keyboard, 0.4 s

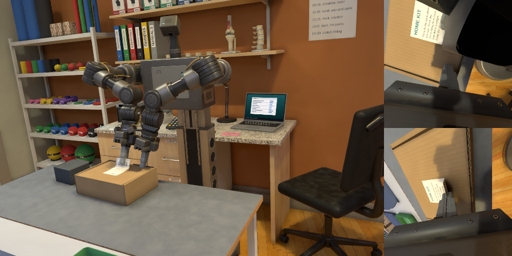R -325 435 1260, -20 92 -34, 46 40 79, 0. L -239 450 1235, -29 95 -4, 45 18 87, 0. Base. Camera 546, -2 24 97, 100 7 0

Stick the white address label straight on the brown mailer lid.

R> d2 f3 w5 k13 j8
